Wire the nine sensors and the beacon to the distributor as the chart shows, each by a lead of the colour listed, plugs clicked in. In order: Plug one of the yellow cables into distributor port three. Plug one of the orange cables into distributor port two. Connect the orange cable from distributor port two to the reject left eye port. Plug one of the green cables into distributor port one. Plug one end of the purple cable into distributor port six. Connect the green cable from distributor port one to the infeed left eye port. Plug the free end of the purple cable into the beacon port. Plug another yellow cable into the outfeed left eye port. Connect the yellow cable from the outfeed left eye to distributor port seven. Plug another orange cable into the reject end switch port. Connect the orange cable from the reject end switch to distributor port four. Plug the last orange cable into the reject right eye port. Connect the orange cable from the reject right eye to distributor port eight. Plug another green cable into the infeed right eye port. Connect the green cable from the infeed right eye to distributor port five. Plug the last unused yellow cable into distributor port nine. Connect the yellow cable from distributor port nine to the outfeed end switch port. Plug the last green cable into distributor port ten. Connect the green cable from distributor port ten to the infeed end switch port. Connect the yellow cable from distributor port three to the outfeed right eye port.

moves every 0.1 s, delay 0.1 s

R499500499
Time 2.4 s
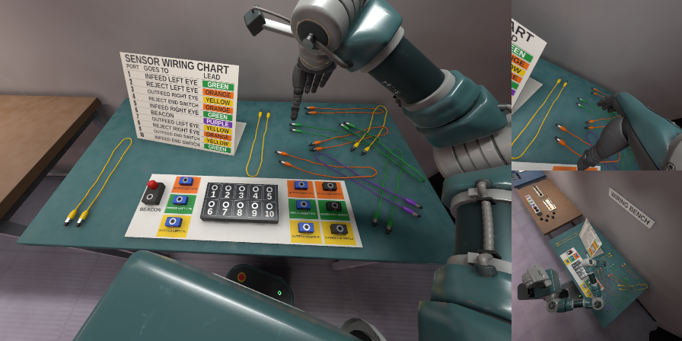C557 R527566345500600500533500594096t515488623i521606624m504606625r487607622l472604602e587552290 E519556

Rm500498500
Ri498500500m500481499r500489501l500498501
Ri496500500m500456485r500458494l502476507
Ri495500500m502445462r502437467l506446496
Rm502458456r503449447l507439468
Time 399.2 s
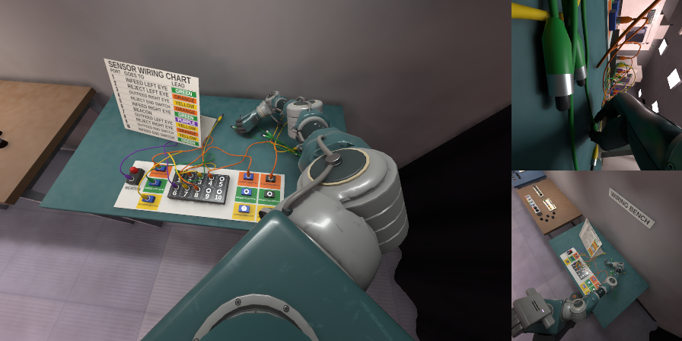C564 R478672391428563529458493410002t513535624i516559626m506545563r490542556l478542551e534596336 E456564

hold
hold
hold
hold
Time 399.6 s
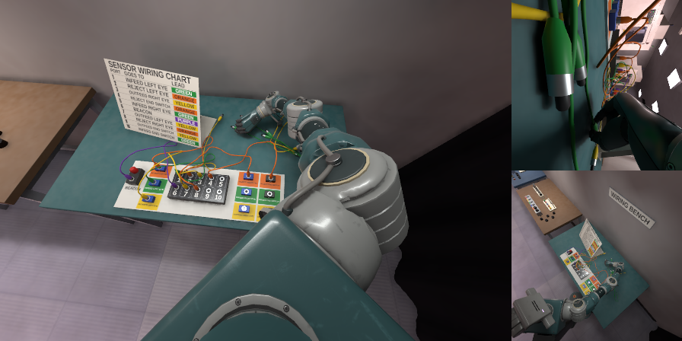C564 R478672391428563529457493410002t513535624i516559626m506545563r490543556l478542551e534596336 E456564

hold
hold
hold
hold
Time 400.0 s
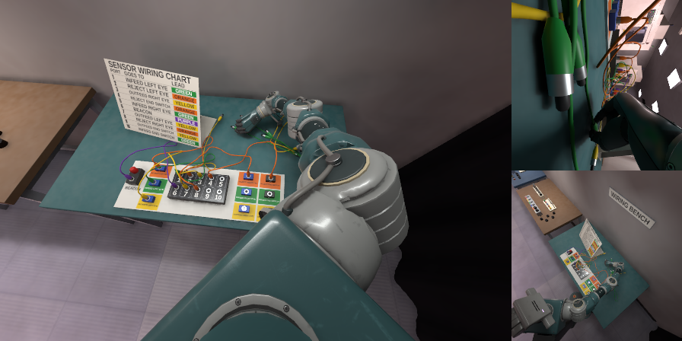C564 R478672391428563529458493410002t513535624i516559626m506545563r490543556l478542551e534596336 E456564

Rt503516495i503483494
R501499498t505524490i505475489m500500501r500500501l500500501
R501493498500504499500t504526489i505473487
R501486497501507499500i505472487
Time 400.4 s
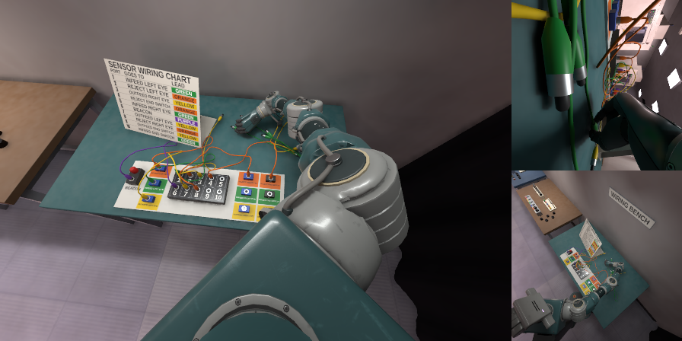C564 R478672391428563529458493410002t513535624i516559626m506545563r490543556l478542551e534596336 E456564

R504476496501508500500r500500499l501500500
R507467495500505501500t505526489m500500499
R511461495501502503500
R514461495504501506500
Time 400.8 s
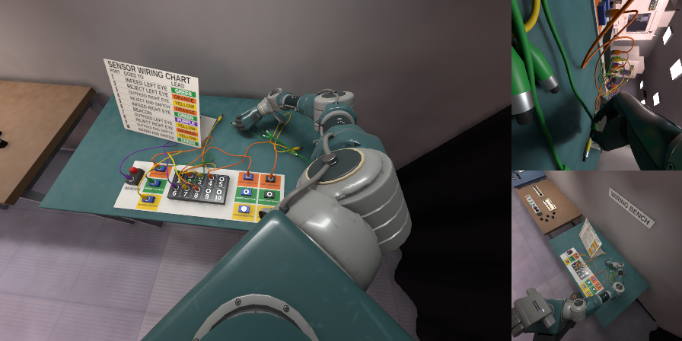C564 R479663391431563536449493414001t511536624i517558626m506545563r490543556l478542551e553588335 E456564

R517463495506500509500t508526489
R518464495507499511500
R518466496507501510500
R516469496506505508500
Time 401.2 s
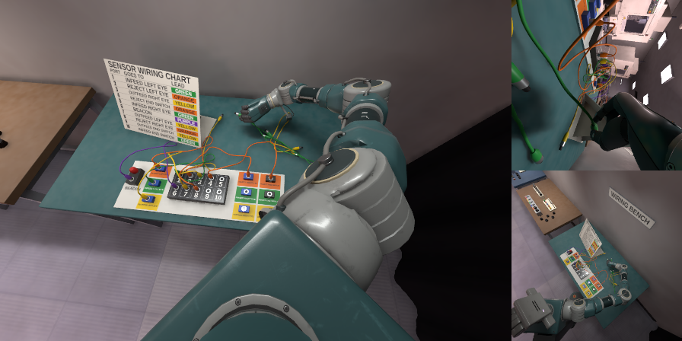C564 R486647390425552541449494414001t511536624i517558626m506545562r490543556l478542551e568578332 E456564

R514471495505507507500
R515470495505506507500t508521492i502479491l500500499
R515468497507505508500t509518494i502481493
R515465497508504509500t508516495i501484494
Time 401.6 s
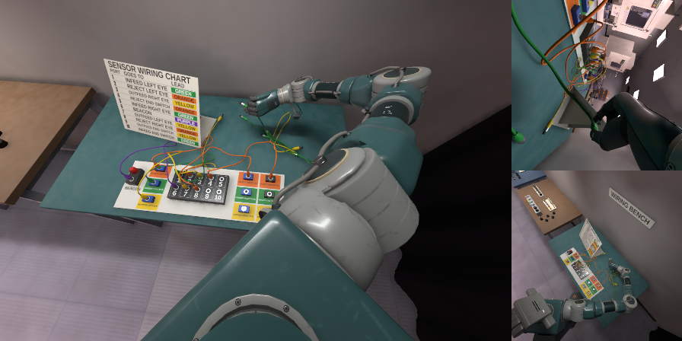C564 R493633389424540551443495418001t511536624i517558626m506545562r490543556l478542551e579568328 E456564

R515464497509503510500t506514496i501486495
R513463497511503511500t503513496i501487495
R512464496511503512500t502516495i503485495
R512463496512503512500t500514496i502487496
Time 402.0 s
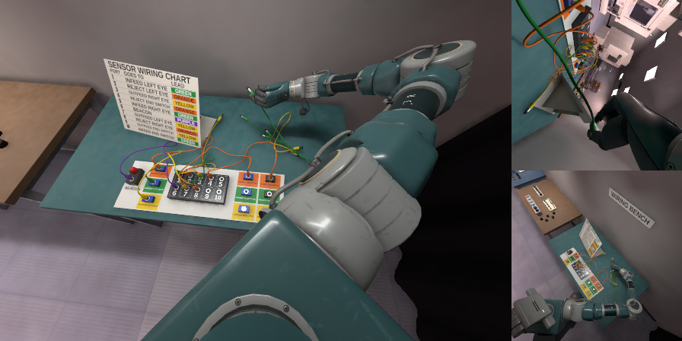C564 R499617389423521560438498421002t517534625i516559626m506545562r490543555l478542550e585555325 E456564

R511463497513503512500
R510463497513502513500t500513496
R510463497514501513500t501515495i503484494
R509463497514500513500t501514495i503485494
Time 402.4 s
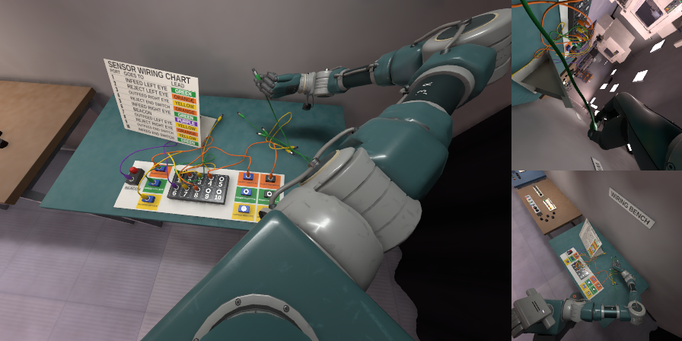C564 R504600388424495565435501424002t516535625i516559626m506545562r490543555l478542550e587545323 E456564

R508462498513499512500t501517494i503482493
R508462498511498510500t502520492i503480492
R508461497509497508500t502523491i503478491
R508460497507495507500t502525489i504475489
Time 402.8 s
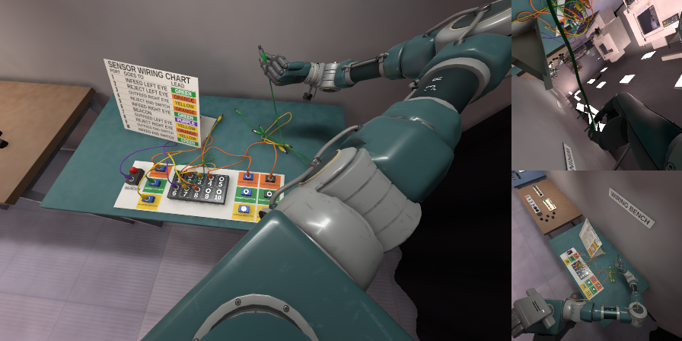C564 R508583388426470561436504424002t515535625i516558626m506545562r490543555l478542550e588540322 E456564

R507461498507494506500t503526489i502472487
R507461499507493505500t507525489
R507460499507492505500t511524490
R507461499507491505500i504473487
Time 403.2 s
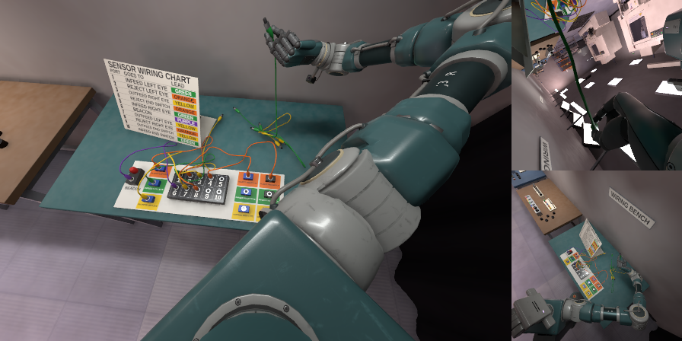C564 R512565387425458550442507419000t509537623i517558626m506545562r490543555l478542550e588536320 E456564

R507461499506490505500
R507461499506489505500
R508460499506489504500
R508460500505489504500t504527488
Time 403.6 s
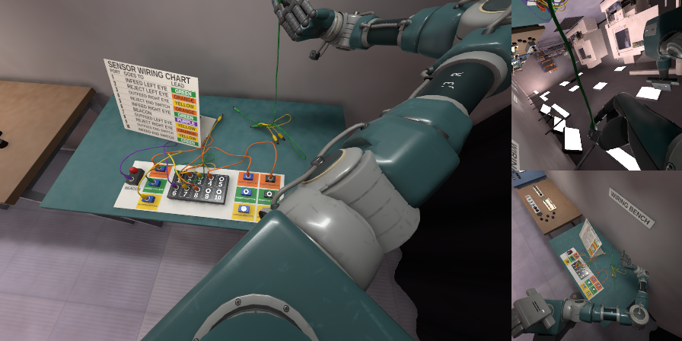C564 R515548387422448534454511412001t515535624i516558626m506545562r490543555l478542550e588537320 E456564

R508460499503490503500
R508460499501492501500
R508459498501494500500
R508459496t502526489
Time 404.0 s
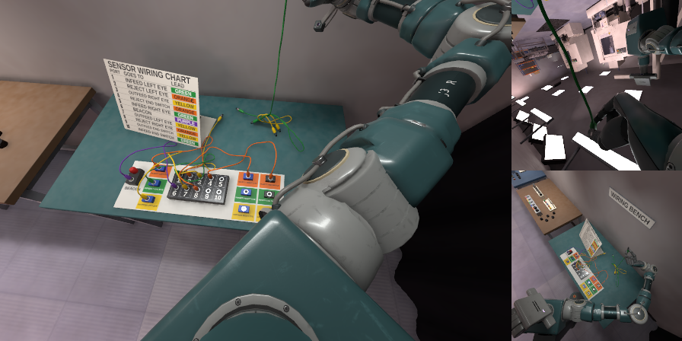C564 R518531387419444520467514406001t516535624i516558626m506545562r490543555l478542550e587542322 E456564

R508459496500502500500
R508459495499507500500e508481488
R507458494498512501500
R506458493498517502500
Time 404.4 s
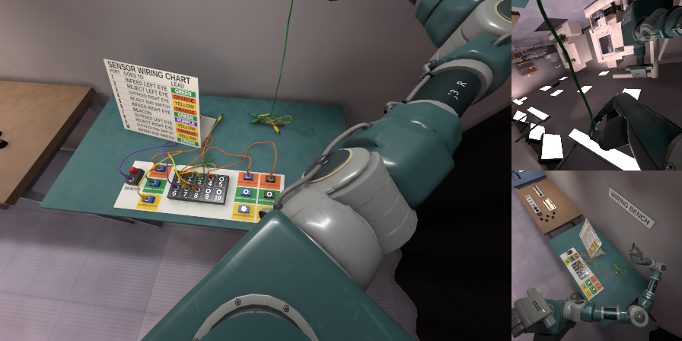C564 R522513386419445522466514407001t515535624i516558626m506545562r490543555l478542550e589539320 E456564

R505460493498520502500
R505460493498521502500
R505460494498521502500
R505461495498519502500
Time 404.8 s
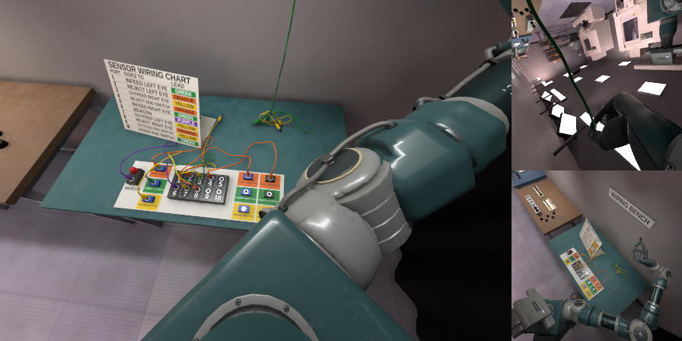C564 R524495386431444545441509420001t515535624i516558626m506545562r490543555l478542550e595524305 E456564

R504465496498515502500e503482478
R503470497499509501500t501526489
R502478497500504501500
R501490499
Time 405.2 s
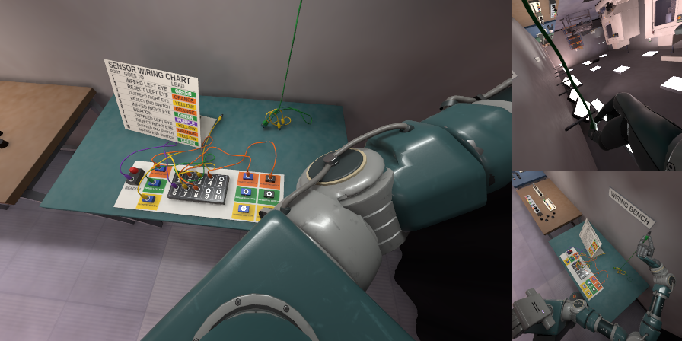C564 R527480385444444560424506435001t515535624i516558626m506545562r490543555l478542550e597515295 E456564

hold
hold
hold
hold
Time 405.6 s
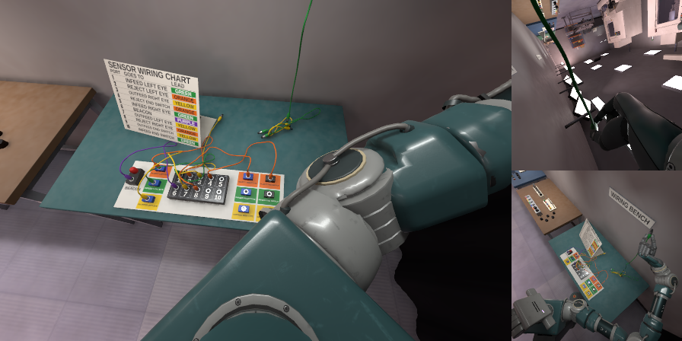C564 R528478385445443561424505436001t511536624i516558626m506545562r490543555l478542550e597515294 E456564

hold
R498500498t507526489
hold
R498499498
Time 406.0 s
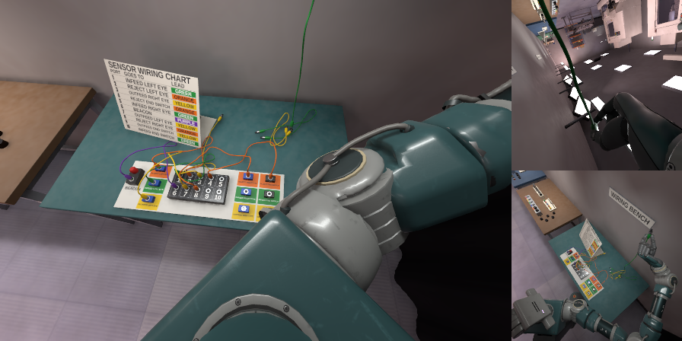C564 R528478385445443561424505436001t511536624i516558626m506545562r490543555l478542550e597515294 E456564

hold
hold
hold
hold
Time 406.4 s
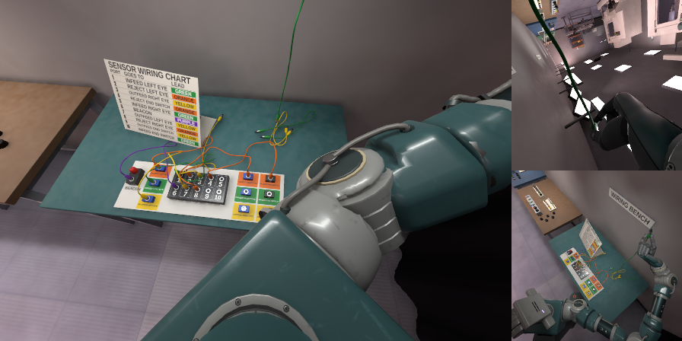C564 R527477385445443561424505436001t511536624i516558626m506545562r490543555l478542550e597515294 E456564

hold
hold
hold
hold
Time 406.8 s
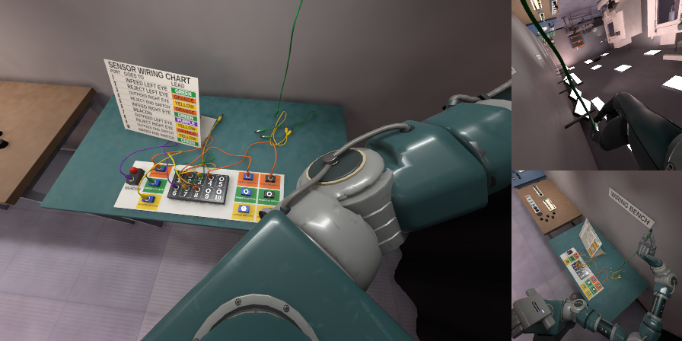C564 R527477385445443561424505436001t511536624i516558626m506545562r490543555l478542550e597515294 E456564

hold
Rt508526489
hold
hold
